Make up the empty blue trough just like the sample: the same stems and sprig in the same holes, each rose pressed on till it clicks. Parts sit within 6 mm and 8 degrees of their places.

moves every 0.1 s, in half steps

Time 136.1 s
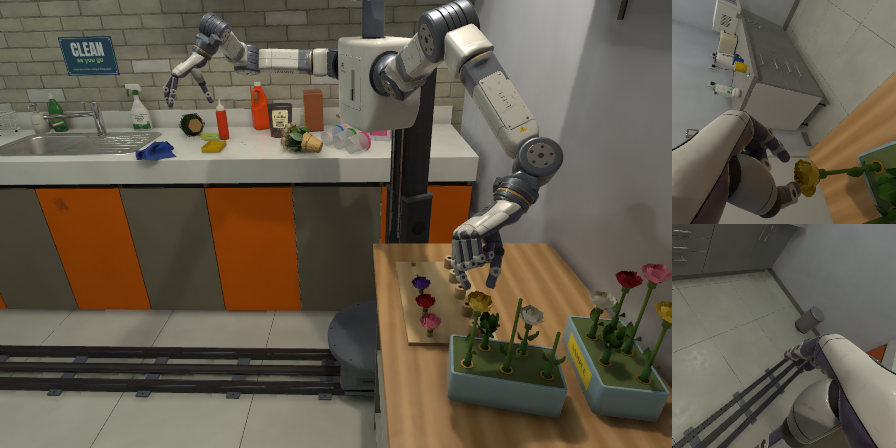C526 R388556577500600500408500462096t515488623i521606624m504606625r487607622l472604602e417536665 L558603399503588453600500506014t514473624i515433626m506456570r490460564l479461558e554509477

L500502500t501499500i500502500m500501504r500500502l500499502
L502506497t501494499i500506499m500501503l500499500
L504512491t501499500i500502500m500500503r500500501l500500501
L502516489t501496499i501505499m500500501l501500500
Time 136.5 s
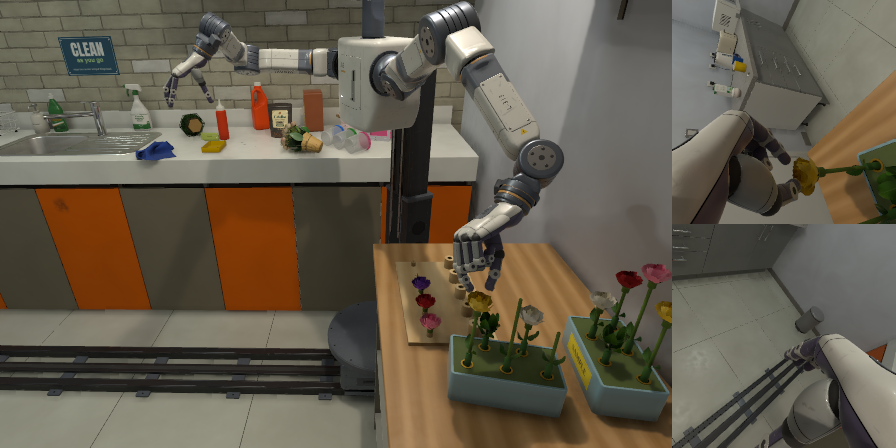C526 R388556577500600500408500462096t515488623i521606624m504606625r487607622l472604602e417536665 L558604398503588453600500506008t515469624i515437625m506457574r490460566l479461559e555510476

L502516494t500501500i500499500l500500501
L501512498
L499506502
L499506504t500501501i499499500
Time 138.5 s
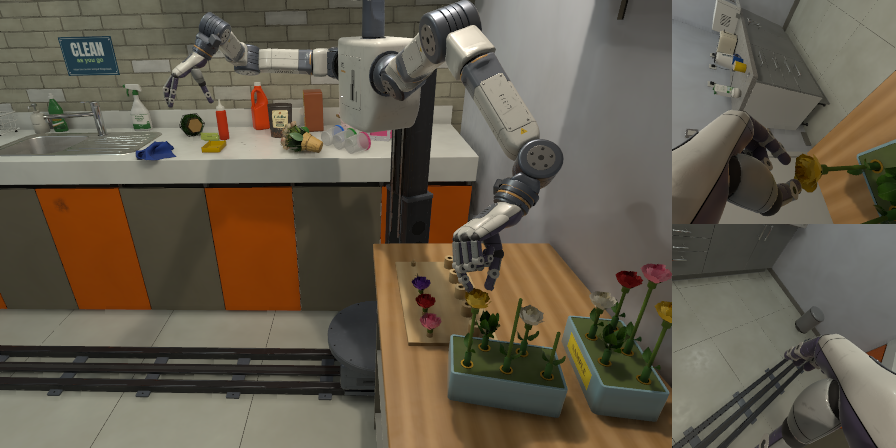C526 R388556577500600500408500462096t515488623i521606624m504606625r487607622l472604602e417536665 L558603399503588453600500506009t515470624i515436625m506457574r490460566l478461560e555509476

L501482503500502500500
L498474513500504500500t500508500i500492500
L495486543500508500500t500518500i500481500
L493510570500510500500
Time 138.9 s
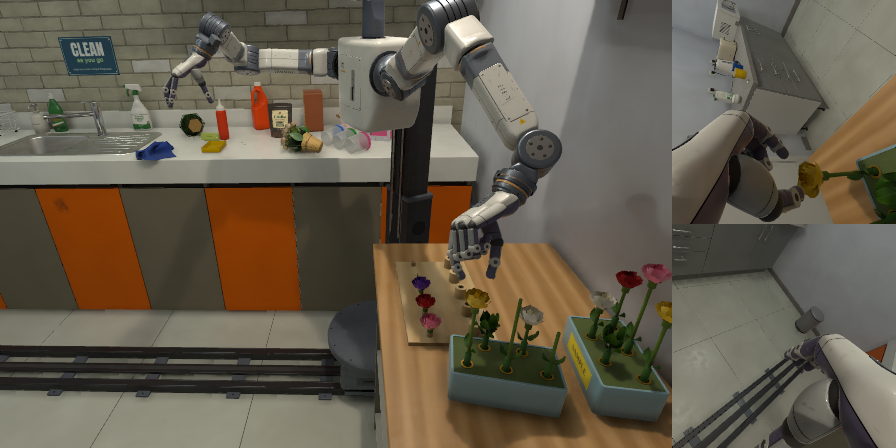C526 R388557577500600500408500461096t515488623i521606624m504606625r487607622l472604602e417536665 L557600405501588453600500502027t515482625i515424626m506457574r490460566l478461560e554505478

L493534585500512500500e499476512
L493548588500514500500e504490505
L493556588500516500500e509500501
L493558588502516501500
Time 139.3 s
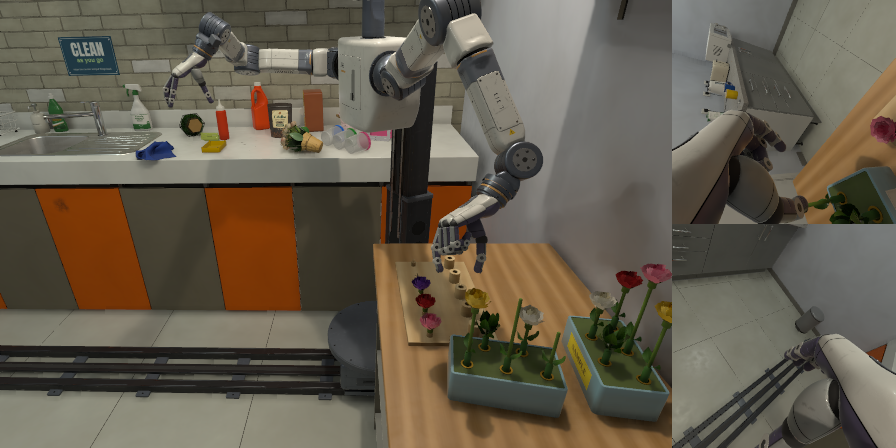C526 R388557577500600500408500462096t515488623i521606624m504606625r487607622l472604602e417536665 L556610423496588452600500492037t515488624i515417626m506457574r490460566l478461560e555501480

L493558588503514499500
L492558589501514498500
L492558589500516500500
L493558588502516501500e514526490
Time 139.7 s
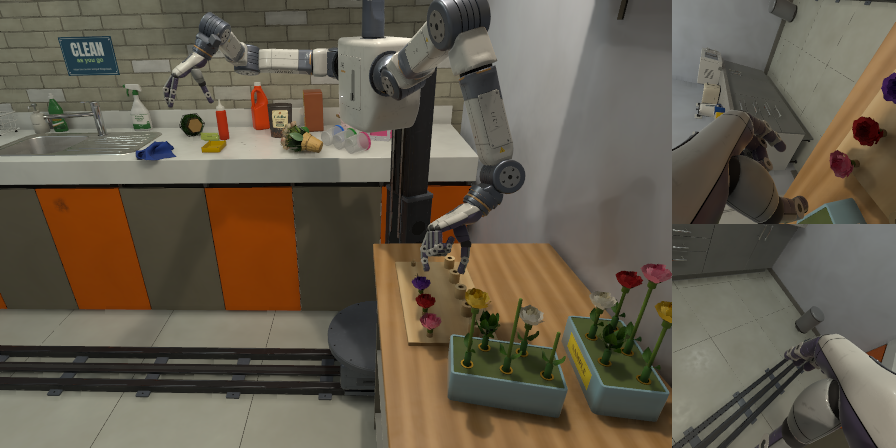C526 R388556577500600500408500461096t515488623i521606624m504606625r487607622l472604602e417537665 L554622442491588453598500481037t515489624i515417626m506457574r490460566l478461560e559504479

L493558585502514501500
L492562579501514498500
L489566563500514500500
L488566543500512500500
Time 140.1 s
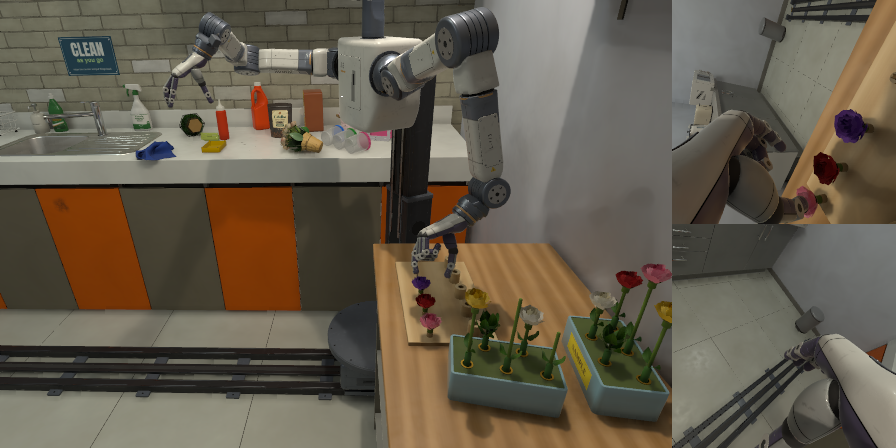C526 R388557577500600500408500461096t515488623i521606624m504606625r487607622l472604602e417537665 L552636457486588454596500471037t515489624i515417626m506457574r490460566l478461560e564512477

L490554515502508501500
L492536494
L497518491501502498500
hold
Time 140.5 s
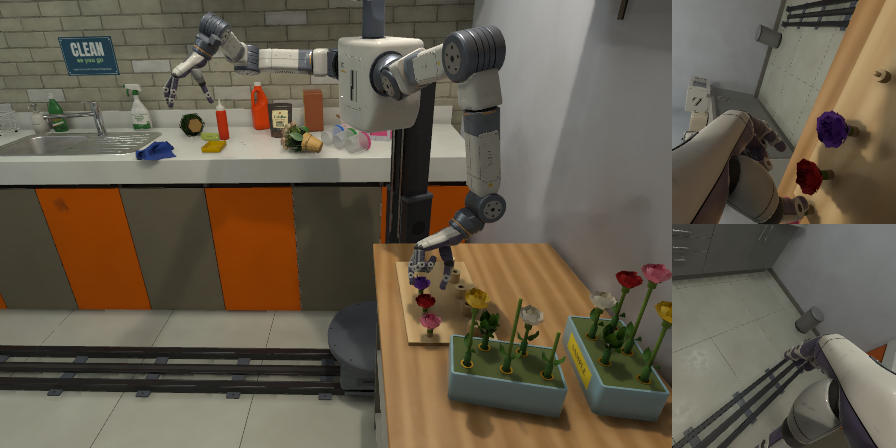C526 R388556577500600500408500461096t515488623i521606624m504606625r487607622l472604602e417537665 L550642457485588455595500468037t515489624i515417626m506457574r490460566l478461560e567519476

L500498500
hold
hold
L498512492
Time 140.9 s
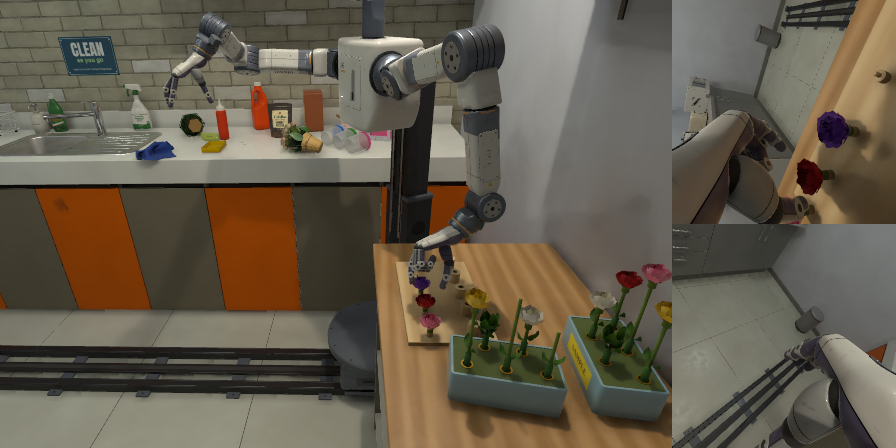C526 R388556577500600500408500462096t515488623i521606624m504606625r487607622l472604602e417537665 L551642457486588455595500468037t515489624i515417626m506457574r490460566l478461560e567519476

L496524485
L496530485
L496530488
L497530493
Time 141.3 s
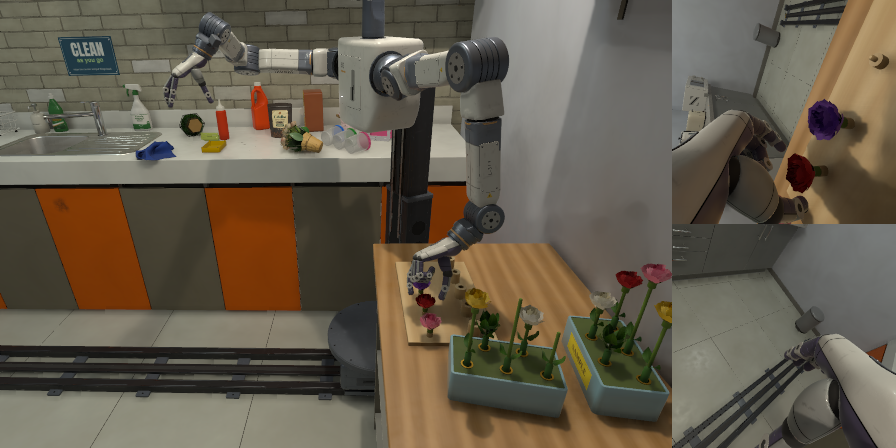C526 R388557577500600500408500461096t515488623i521606624m504606625r487607622l472604602e417537665 L550649454486588456595500469037t515489624i515417626m506457574r490460566l478461560e570524475

L499526497
L500514500499500502500
L500504500
hold
Lt500493500i500506500
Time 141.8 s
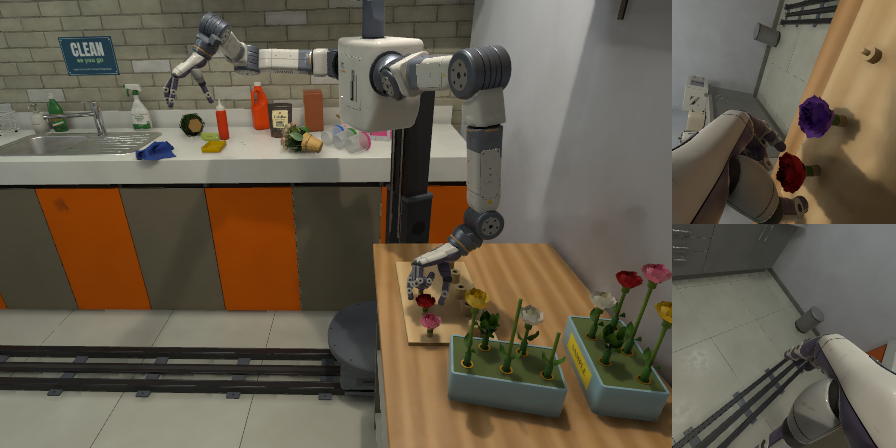C526 R388556577500600500408500462096t515488623i521606624m504606625r487607622l472604602e417537665 L550651454485588455595500468037t515489624i515417626m506457574r490460566l478461560e571528475

Lt500487500i500512500
Lt500488500i500512500
Lt500499500i500502500
Lt500495499i500506499m500500499r500500499l501500499
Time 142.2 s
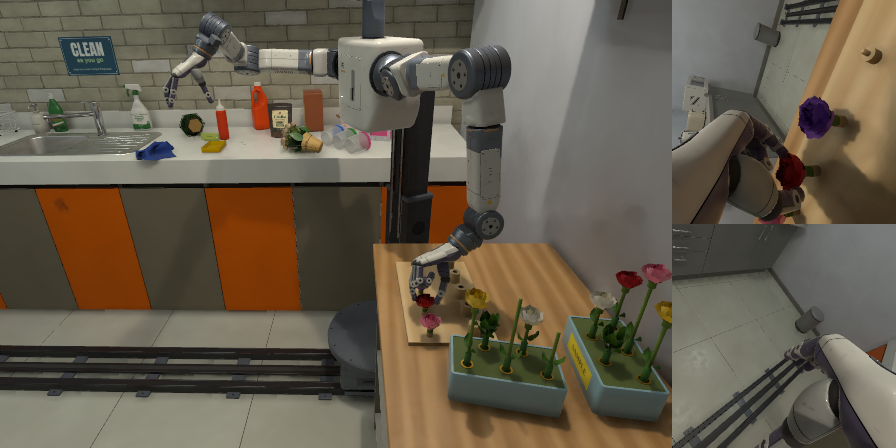C526 R388557577500600500408500462096t515488623i521606624m504606625r487607622l472604602e417537665 L550651454485588455595500469023t515479625i515427626m506457574r490460566l478461560e571528475

Lt501489497i501511497m500500497r500500497l501500497
Lt501486497i501514497
Lm500500497r500500497l501500497
Lt501486497i502514497m500500497r500500497l501500498
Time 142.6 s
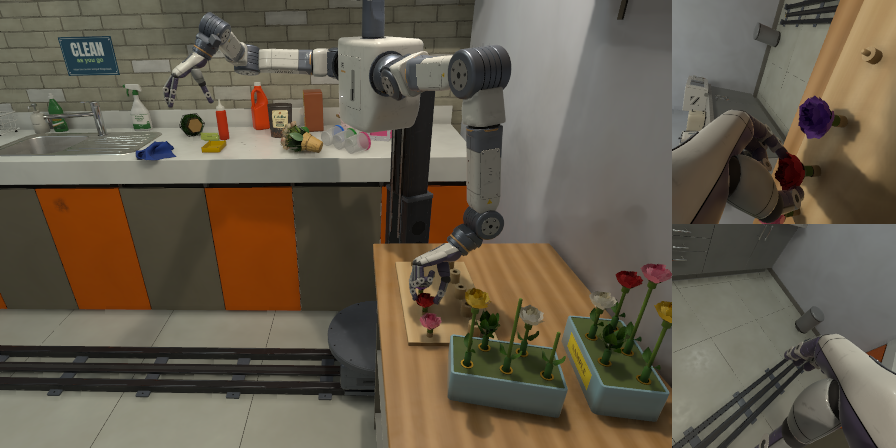C526 R388557577500600500408500462096t515488623i521606624m504606625r487607622l472604602e417537665 L550651454485588455595500469020t515478624i515429625m506457570r490460563l479461556e571528475

Lm500500497r500500497l500500498
Lm500500497r500500497l500500498
hold
Lm500500497r500499497l500499498
L500496500
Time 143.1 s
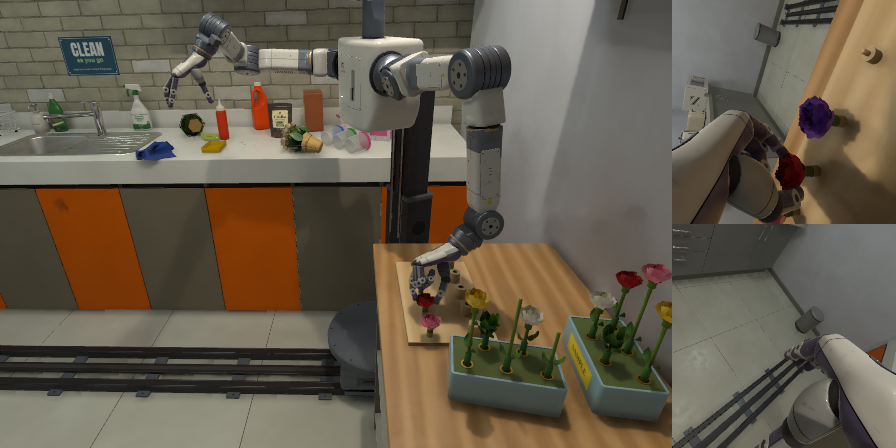C526 R388557577500600500408500462096t515488623i521606624m504606625r487607622l472604602e417537665 L550651454485588455595500469020t515478624i516429625m506457566r490460559l479460554e571528475

L500482500500498500500m500500497l500499498
L502462497500494500500
L512440479500482500500m500499498r499499499
L524426461500472500500l500499499
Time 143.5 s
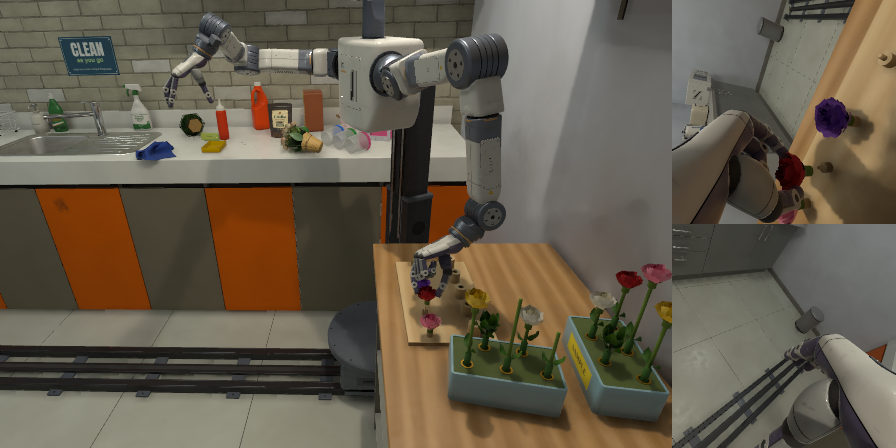C526 R388557577500600500408500462096t515488623i521606624m504606625r487607622l472604602e417537665 L551644452488588454597500474020t515477624i516429625m506456563r490459557l479459552e568521476

L534422443500464500500
L542426432500462500500m500499500r500499499e472448510
L547430423500462500500e472454510
L550432423500462500500
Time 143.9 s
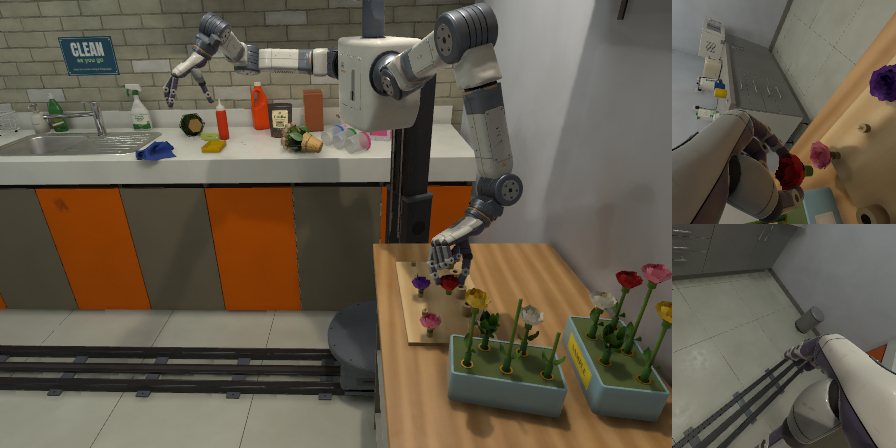C526 R388556577500600500408500462096t515488623i521606624m504606625r487607622l472604602e417536665 L560628438500588453600500501021t515477624i516429625m506455563r490458556l478458551e562509478

L547434423500460500500
L549434422500460500500
L550436420500460500500
L551436418498460499500e481480506
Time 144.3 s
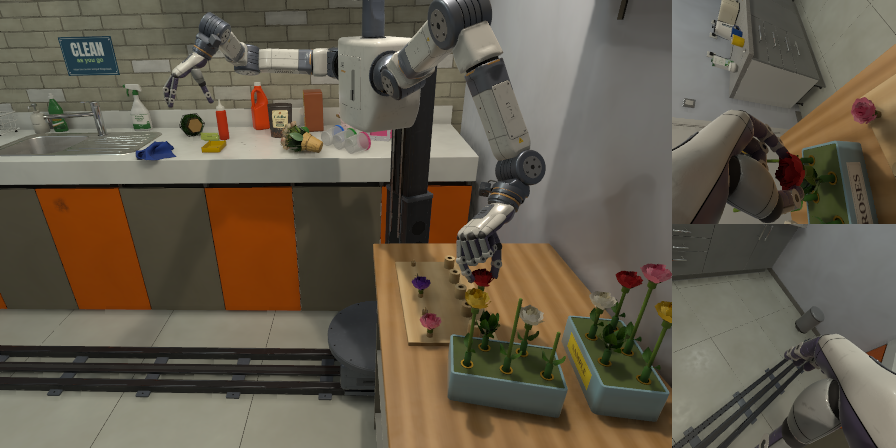C526 R388557577500600500408500462096t515488623i521606624m504606625r487607622l472604602e417536665 L570614422513589456596501529021t515477624i516429625m506455563r490458556l478458551e560503480

L549440417498462499500e481488504
L550446416500462500500e487500498
L554456414500460500500
L555472412499460497500
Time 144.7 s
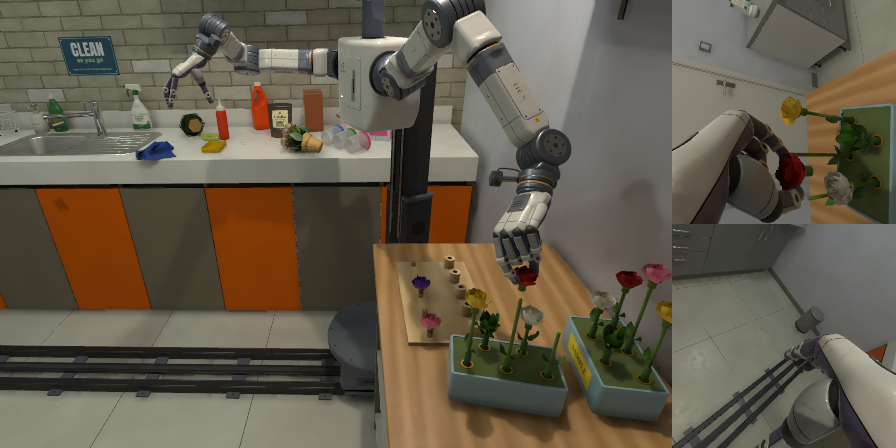C526 R388557577500600500408500461096t515488623i521606624m504606625r487607622l472604602e417536665 L582602404525589461583501555021t515477624i516429625m506455563r490458556l478458551e557502480

L550510423499462497500
L543542437498466499500
L529556461500478500500
L515550481498488499500
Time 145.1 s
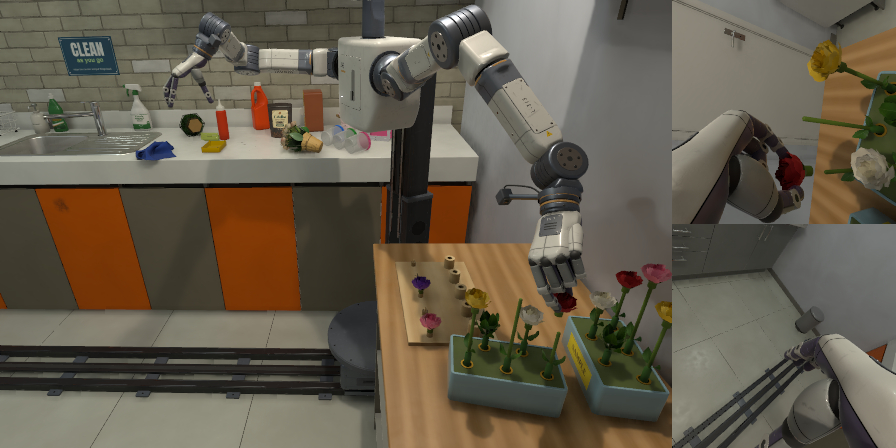C526 R388556577500600500408500462096t515488623i521606624m504606625r487607622l472604602e417536665 L591608391534589469568500573021t515477624i516429625m506455563r490458556l478458551e561513476

L505530496498496499500
hold
hold
hold
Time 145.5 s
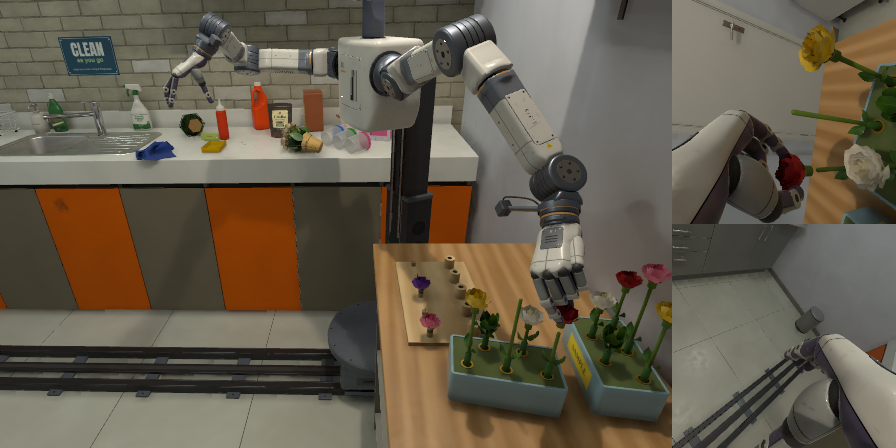C526 R388556577500600500408500462096t515488623i521606624m504606625r487607622l472604602e417536665 L592611391535588469567500574021t515477624i516429625m506455563r490458556l478458551e562515475

L498502499
L499504502
L498506503
L498508503e495506497
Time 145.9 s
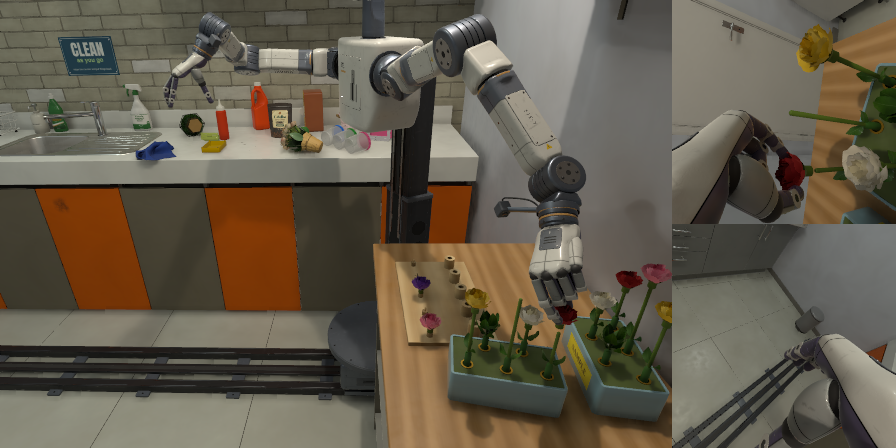C526 R388557577500600500408500461096t515488623i521606624m504606625r487607622l472604602e417536665 L591612391535588469567500574021t515477624i516429625m506455563r490458556l478458551e562515476

L498510503
L500510500
L502508497
L503506495
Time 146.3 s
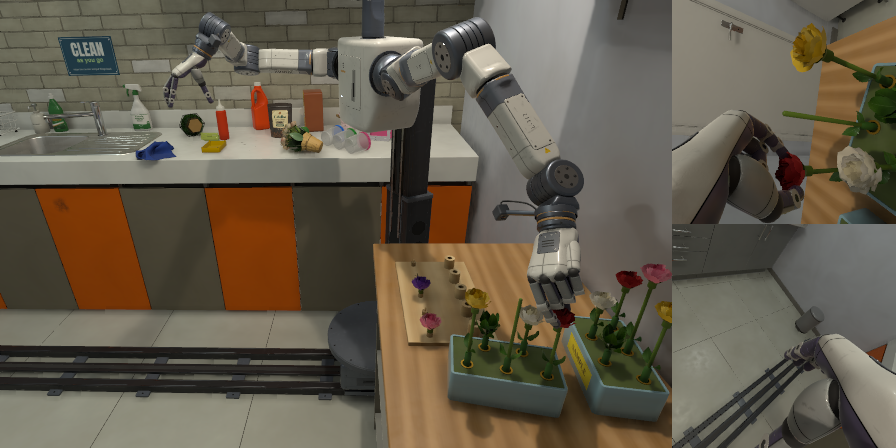C526 R388557577500600500408500462096t515488623i521606624m504606625r487607622l472604602e417536665 L591614391535588469567500574021t515477624i516429625m506455563r490458556l478458551e562517475

L503506495
L501506496
L498506499
L499508502
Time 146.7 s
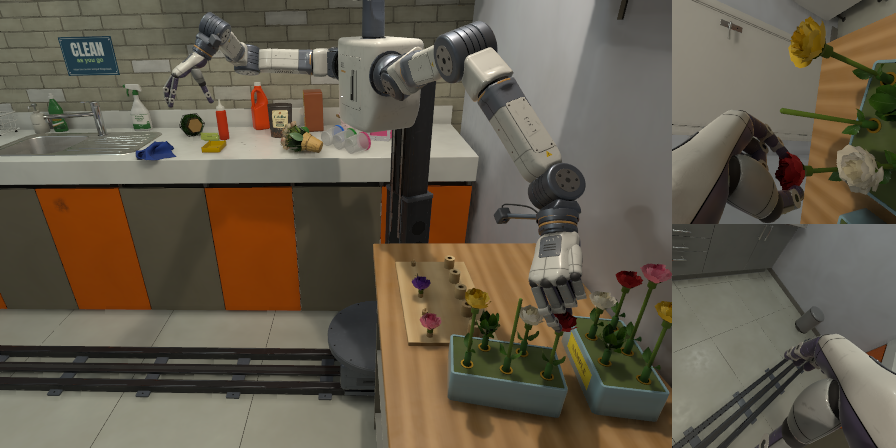C526 R388556577500600500408500461096t515488623i521606624m504606625r487607622l472604602e417536665 L591615390535588469567500574021t515477624i516429625m506455563r490458556l478458551e563518475

L499508502
L499510502
L499508502
L502508501
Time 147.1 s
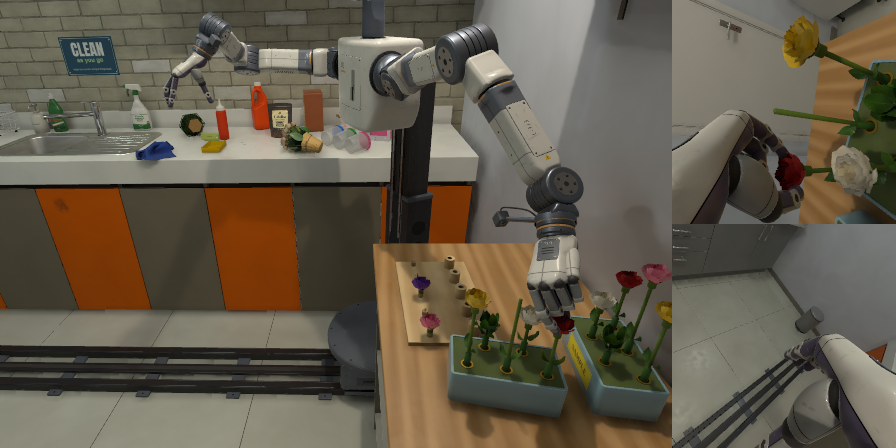C526 R388556577500600500408500462096t515488623i521606624m504606625r487607622l472604602e417536665 L591617390535588468567500574021t515477624i516429625m506455563r490458556l478458551e564519475

hold
L500500500t503487497i501513497r500499499
hold
hold
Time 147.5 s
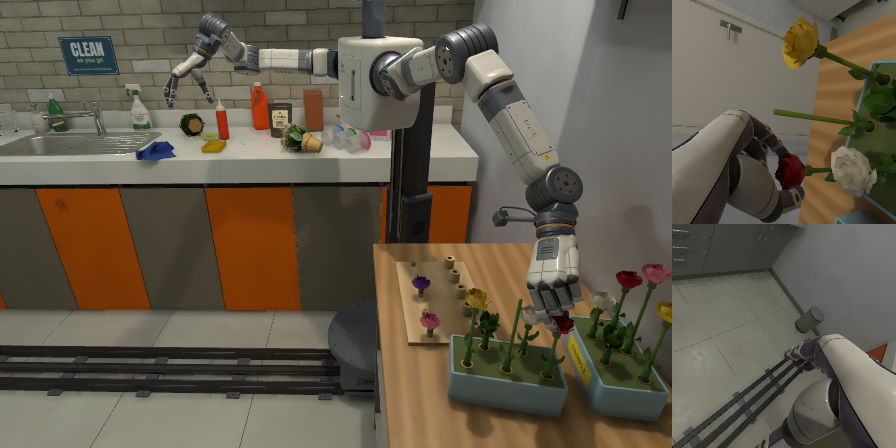C526 R388557577500600500408500462096t515488623i521606624m504606625r487607622l472604602e417537665 L591617391535588468567500574021t516477624i515429625m506455563r490457556l478458551e564519475

hold
hold
Lt500487497
Lt500488498i501512498
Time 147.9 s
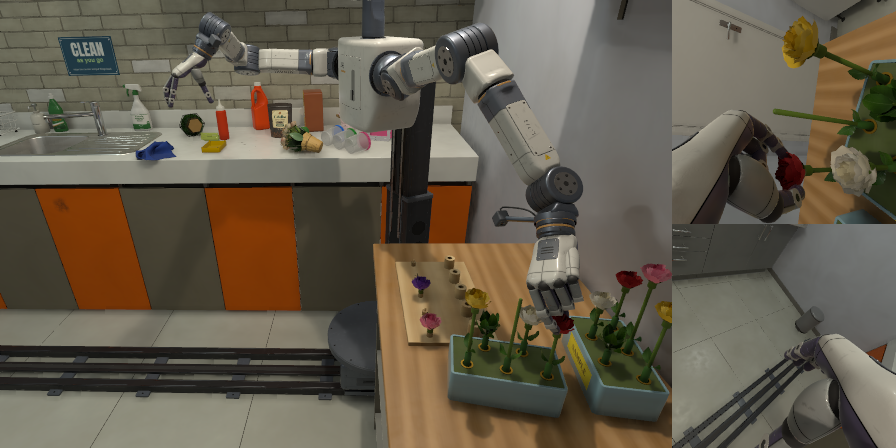C526 R388557577500600500408500462096t515488623i521606624m504606625r487607622l472604602e417536665 L591617391535588469567500574021t516477624i515429625m506455563r490457556l478458551e564519475

Lt500495499i500506499
L502500501t501500500i500499500
L502496501t501503500i501498500
L500492500i501497500
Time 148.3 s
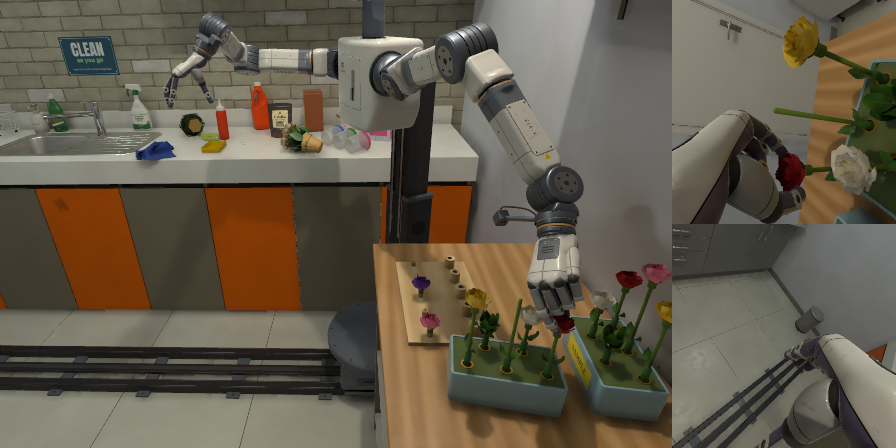C526 R388557577500600500408500462096t515488623i521606624m504606625r487607622l472604602e417536665 L591616391535588469567500574024t517480624i515426625m506455563r490457556l478458551e564519475

L498488499t500502500
L498482499i500499500m500500501r500500501
L498486499t499502500m500501505r500502504l500502504
Li500499500m500500506r500501503l500501503
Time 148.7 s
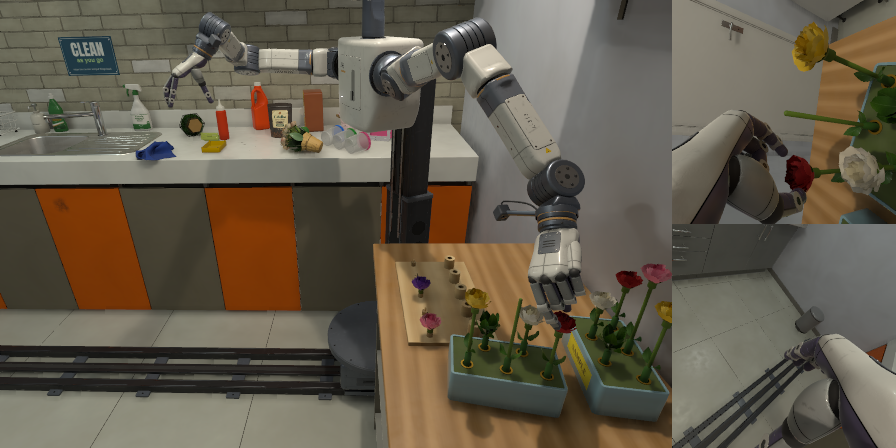C526 R388557577500600500408500462096t515488623i521606624m504606625r487607622l472604602e417536665 L591614391535588469567500574026t516481624i516425625m506456566r490458558l478460553e563517475

Lm500500506r500502506l501502506
Lm500500505r500501504
L500500500m500501505l501501504
Lr500500502
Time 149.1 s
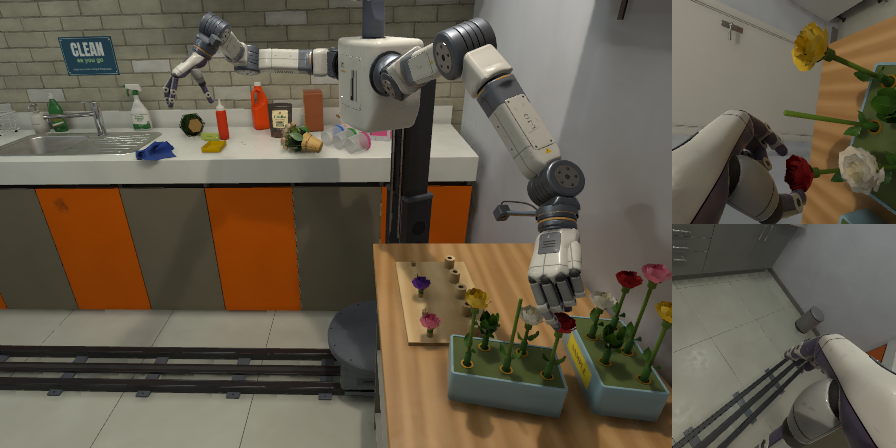C526 R388556577500600500408500461096t515488623i521606624m504606625r487607622l472604602e417536665 L591614391535588469567500574027t516482624i516424625m506456573r490460563l479461558e562517475

Lt499496500i499504500r500500503l500500502
L503500499m500500501r500500503
Lt500489500i500511500
L503500499t500490500i501511500
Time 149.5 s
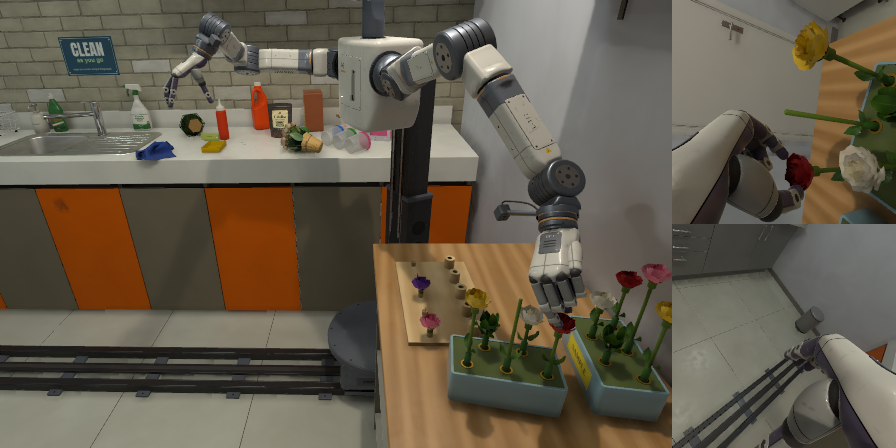C526 R388557577500600500408500461096t515488623i521606624m504606625r487607622l472604602e417536665 L591614390535588469567500574016t515475624i515431625m506456574r490460566l479461560e563517475

Lt500496500i500505500
Lt500498499i500503499m500500499r500500499l500500499
Lt501496499i501504499m500500497r500500497l500500498
Li501504499l501500497
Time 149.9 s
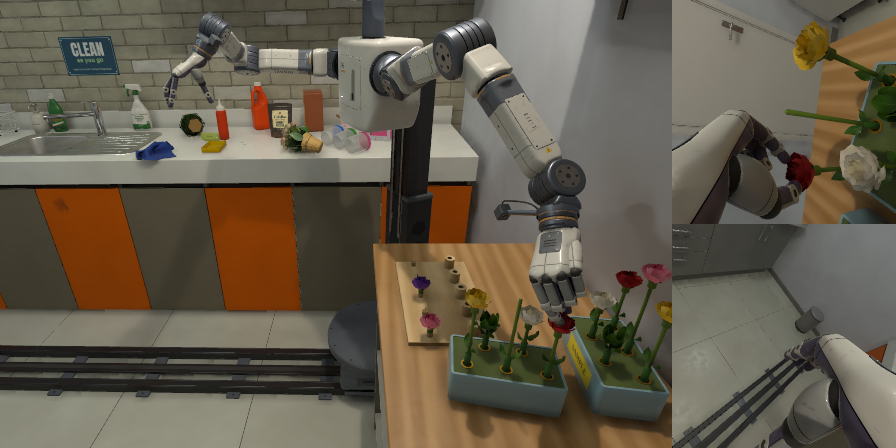C526 R388557577500600500408500462096t515488623i521606624m504606625r487607622l472604602e417536665 L591613391535588469567500574011t515472624i516435625m506456572r490460564l478461558e563517475

L500506500t501495499i501505499m500500497r500500497
L502514501i500505499m500500497r500500497l501499497
L503520502t501495499m500500497
L503526502m500500497r500499498
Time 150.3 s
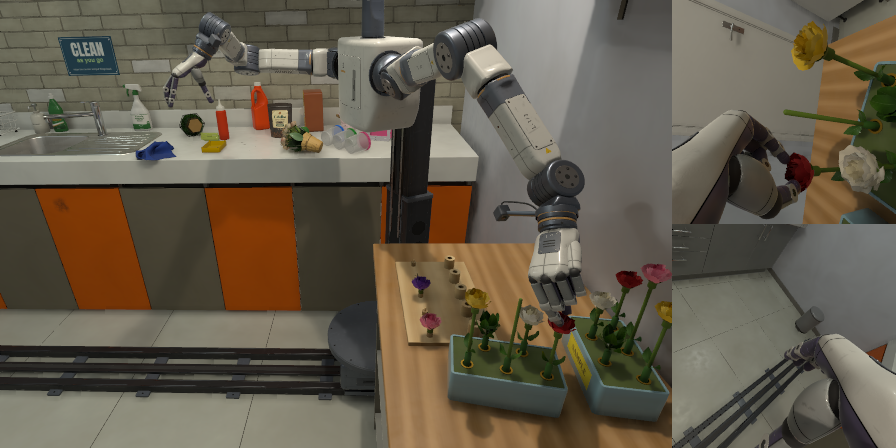C526 R388557578500600500408500462096t515488623i521606624m504606625r487607622l472604602e417536665 L591614391535588468567501574011t514471623i515435625m506456569r490460561l479460555e563518475

L504530501i501506499l500499499
L504534501
L504534501
hold
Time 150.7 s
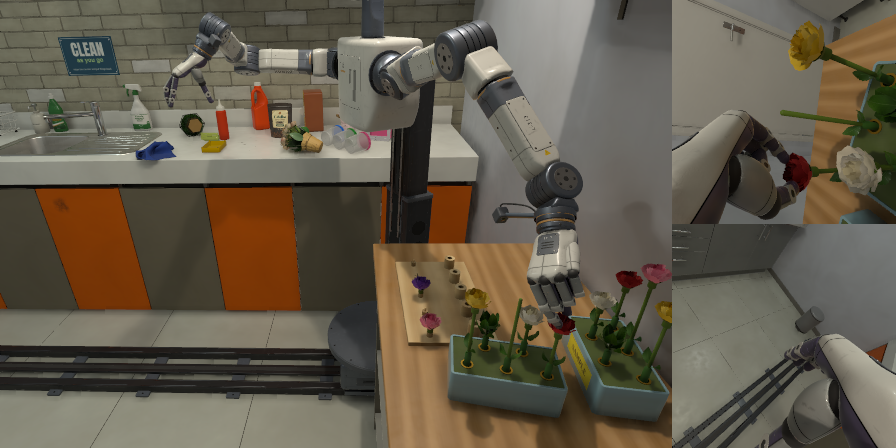C526 R388557578500600499408500462096t515488623i521606624m504606625r487607622l472604602e417536665 L591614391535588467567501574011t512471623i515434625m506456567r490459560l479459554e564518475

L507532500
L507532500
hold
L507526500t503497500i501504499
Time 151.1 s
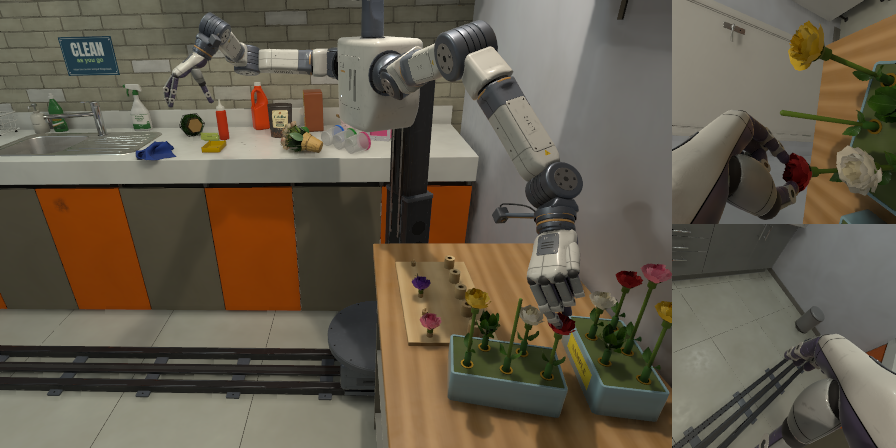C526 R388557578500600499408500462096t515488623i521606624m504606625r487607622l472604602e417537665 L591614391535588467567501574011t512471623i515434625m506456567r490459560l479459554e564519475

L506510499t501500500i500501500
L504492498t500502500i500498500
L502468497
L495444504500504500500
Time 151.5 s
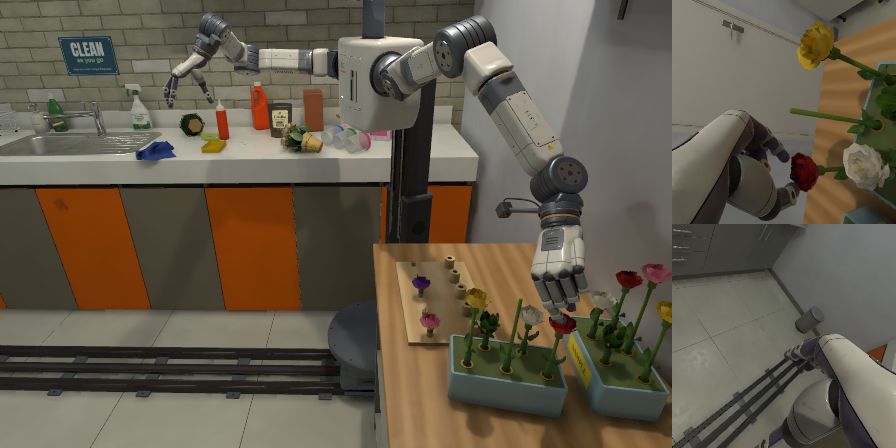C526 R388556576500600500408500461096t515488623i521606624m504606625r487607622l472604602e417537665 L592611390534588469567500574014t512473623i515433625m506456567r490459560l479459554e562516475

L482424519500510500500t501511500i500489500m500500502r500500502l500500502e463446511
L469430539500516500500t502515501i500485500m500501504r500501503l500502503
L449458560500518500500r500502503
L438492574502518501500t502507501m500500504r500501503l500501503
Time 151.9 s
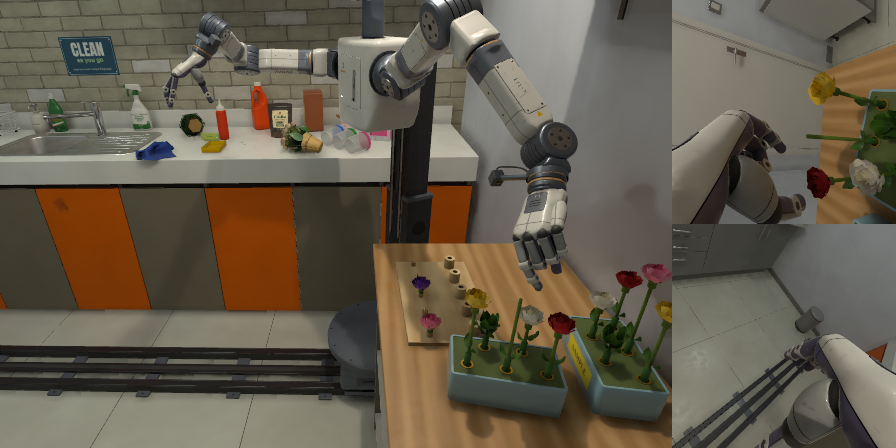C526 R388557577500600500408500462096t515488623i521606624m504606625r487607622l472604602e417536665 L583599400531588464575501566034t513487624i515418625m506457571r490460563l479461557e556503479

L431516579502520501500m500499503e480454523
L433532580500520500500t501501500r500500502e483470515
L433542580501520498500r500500502
L435546577503520499500m500500501
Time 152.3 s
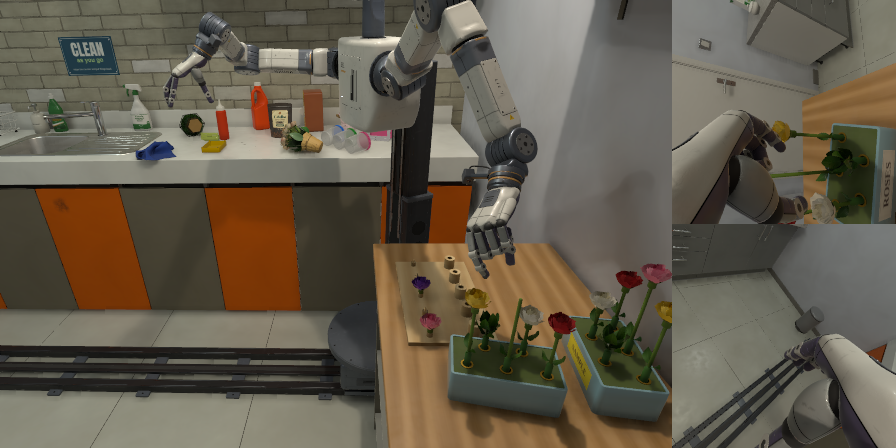C526 R388556577500600500408500462096t515488623i521606624m504606625r487607622l472604602e417536665 L569605416526588460584500555037t515488624i515418625m506456573r490460566l478461559e553495483

L436550575502520501500
L439556572502520501500e497512493
L444562568502520501500e497524486
L444570564500520500500
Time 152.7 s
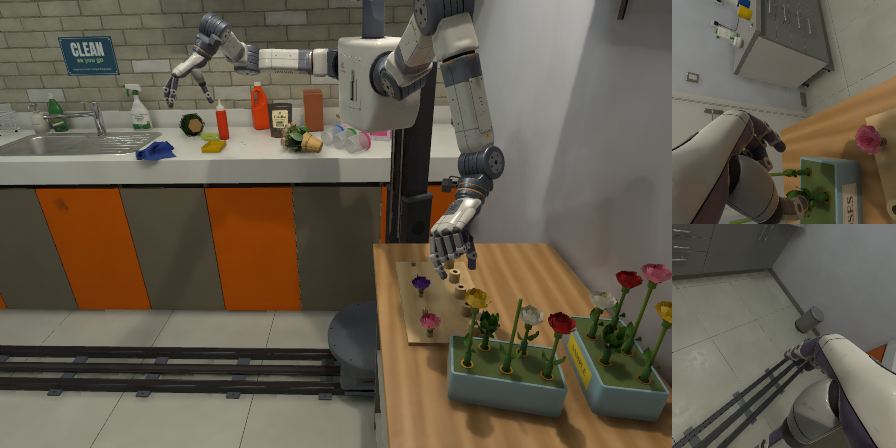C526 R388556577500600500408500462096t515488623i521606624m504606625r487607622l472604602e417537665 L557617431520588457591500542036t515488624i515418625m506456574r490460566l478461559e552497482

L448576559500520500500
L455582549502520501500
L467588531502518501500
L480582511500516500500
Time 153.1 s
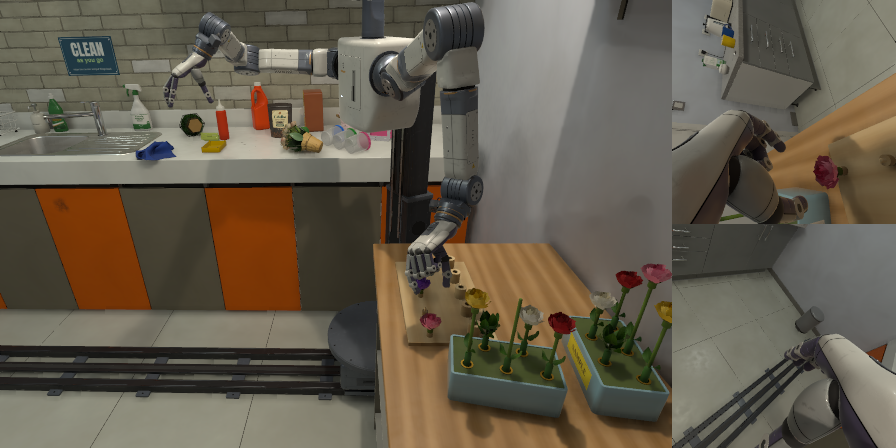C526 R388556577500600500408500462096t515488623i521606624m504606625r487607622l472604602e417536665 L548635440514588455596500529037t515488624i515418625m506456574r490460566l478461559e557509477

L493564495500510500500
L501538488500506500500
L502518494
hold
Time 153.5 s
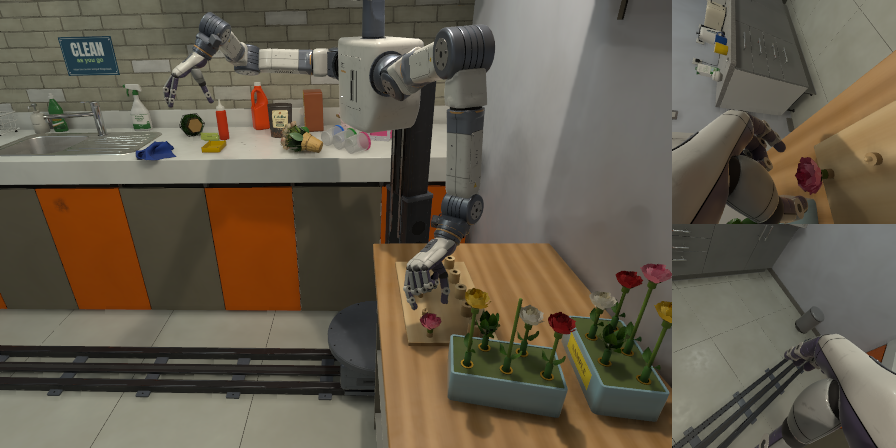C526 R388556577500600500408500461096t515488623i521606624m504606625r487607622l472604602e417537665 L548642438512588455597500525037t515488624i515418625m506456574r490460566l478461559e562518475

hold
hold
L504512491
L505524482501500503500
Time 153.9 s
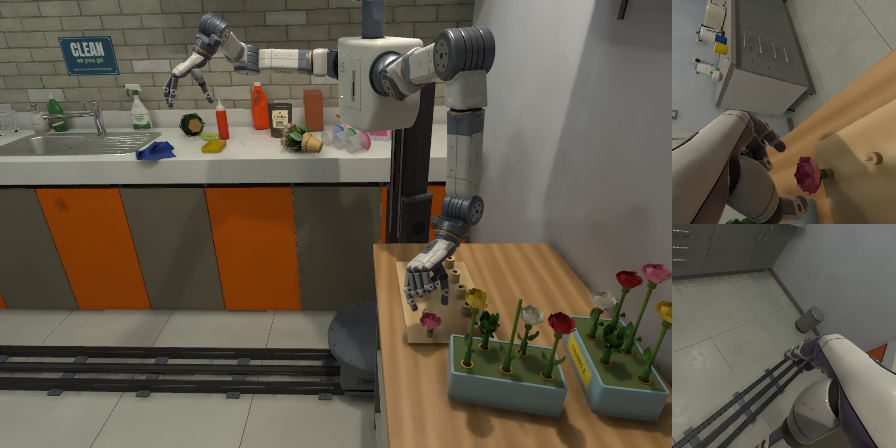C526 R388557577500600500408500462096t515488623i521606624m504606625r487607622l472604602e417537665 L548644437512588455597500525037t515488624i515418625m506456574r490460566l478461559e562519475

L505530482
L503530488
L502528494
L501524498
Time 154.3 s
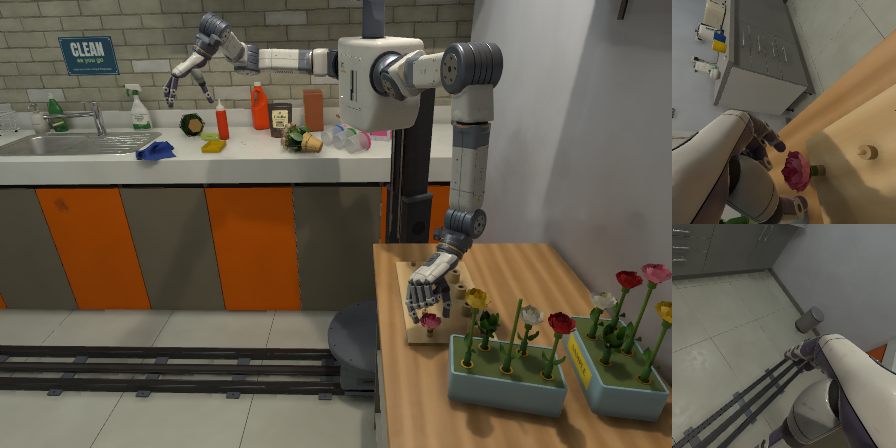C526 R388556577500600500408500462096t515488623i521606624m504606625r487607622l472604602e417537665 L548650435511589455597501525037t515488624i515418625m506456574r490460566l478461559e567526474

L500514500
hold
hold
Lt500494500i500506500
Lt500488500i500512500
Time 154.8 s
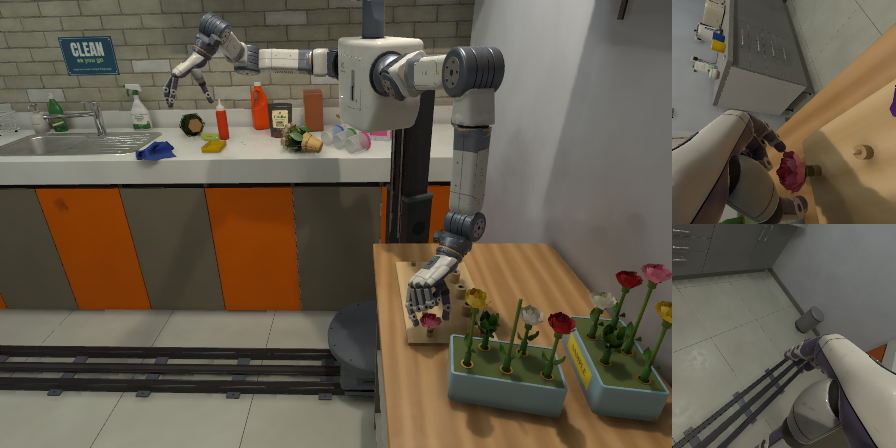C526 R388557577500600500408500462096t515488623i521606624m504606625r487607622l472604602e417537665 L548651435511588455597501525035t515487624i515419625m506456574r490460566l478461559e568527474

Li500512500
Lt501500500i500501500
Lt501496499i501505499m500500499r500499499
Lt501490498i502510498m500500497r500500497l501500498
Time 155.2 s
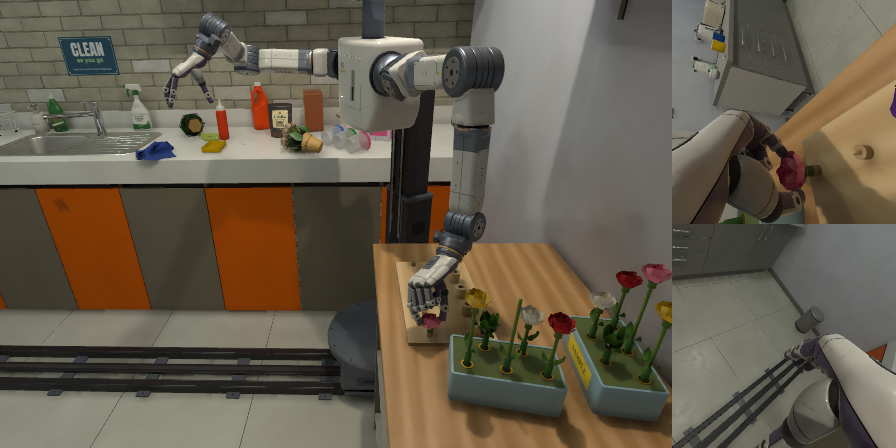C526 R388557577500600500408500462096t515488623i521606624m504606625r487607622l472604602e417537665 L548651435511588455597501525024t515480624i515427625m506456574r490460566l478461559e568527474

Lt501485497i502515497
Lm500500497r500500497l501499497
Lm500500497r500500497
Lm500500497r500500497l500500498
Lm500500497r500500497l500500498
Lm500500497r500500497l500500498
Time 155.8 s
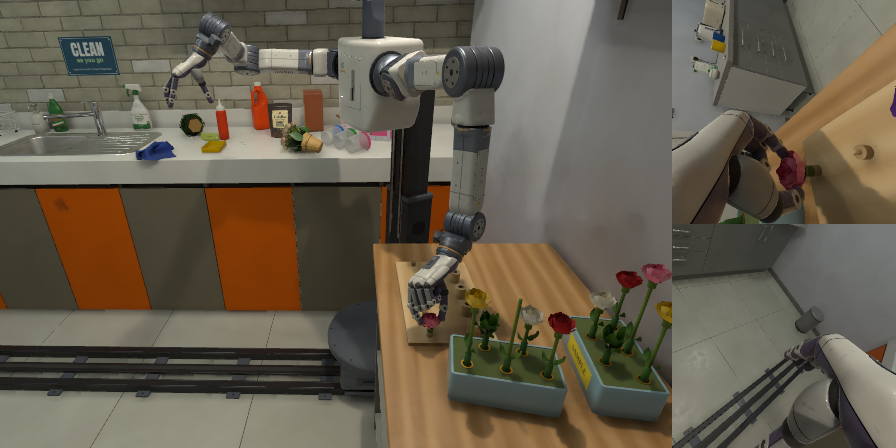C526 R388557577500600500408500461096t515488623i521606624m504606625r487607622l472604602e417537665 L548651435511588455597501525021t515478624i516429625m506456568r491460560l479460554e568527474

hold
L500498500m500500497r499499498l500499498
L500484500
L501464498
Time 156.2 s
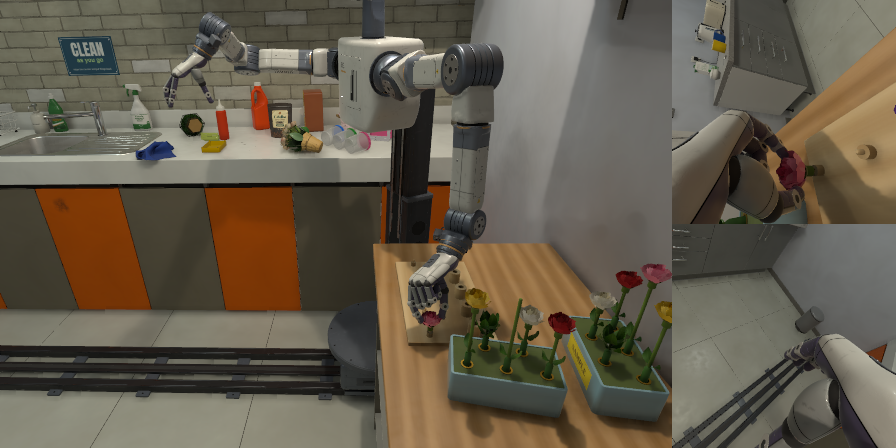C526 R388556577500600500408500462096t515488623i521606624m504606625r487607622l472604602e417537665 L549649435511589455597501525021t515478624i516429625m506456564r490459558l479459552e567526474

L503438495m500499498r500499498l500499499e457442502
L506416487
L514406476
L521404466r500498499l500500499
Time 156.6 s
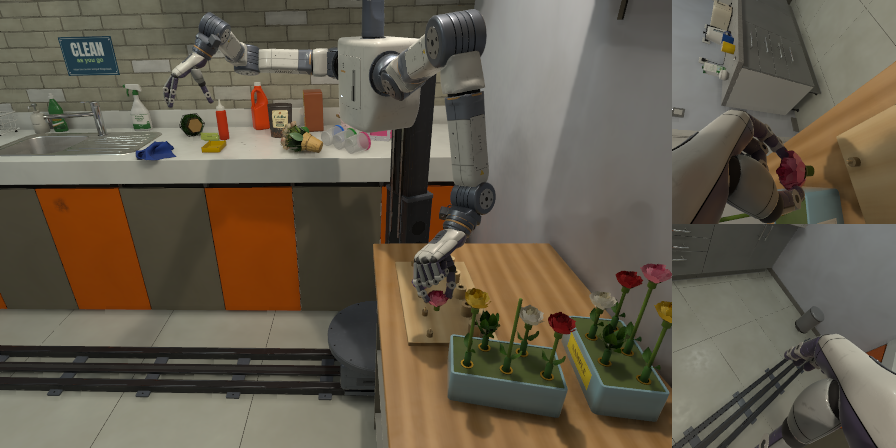C526 R388557577500600500408500462096t515488623i521606624m504606625r487607622l472604602e417536665 L551631431511588455597501525022t515478624i516429625m506455563r490459556l478458551e558512476

L531408458
L537412450
L538418444e475464515
L540420438e479476510
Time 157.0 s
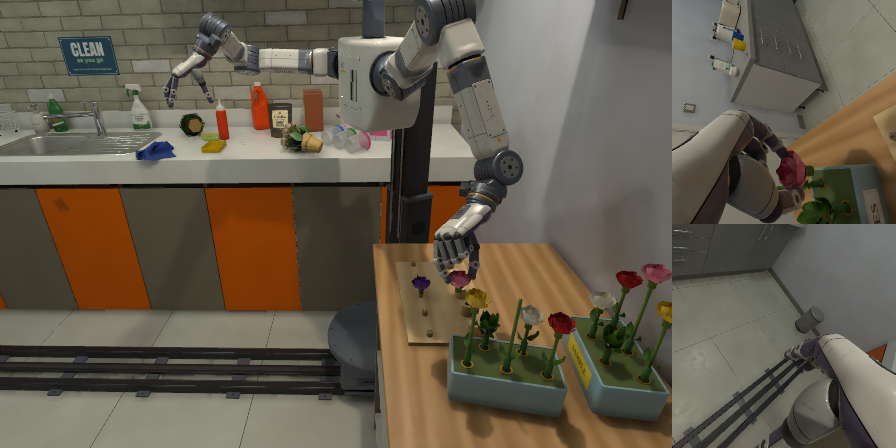C526 R388556577500600500408500461096t515488623i521606624m504606625r487607622l472604602e417536665 L558613421511589455597501525022t515478624i516429625m506455563r490457556l478458551e552501480

L544424436e485486507
L545426434e493494503
L546430432498498499500e498502499
L547434431e506512495
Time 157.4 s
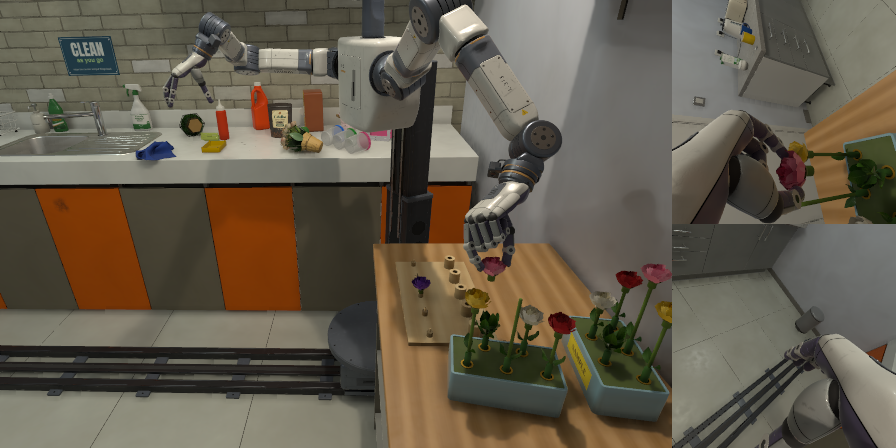C526 R388557577500600500408500462096t515488623i521606624m504606625r487607622l472604602e417536665 L568597406512588455597500526022t515478624i516429625m506455563r490457556l478458551e551500480

L546456432
L540480435
L526510455
L511528476
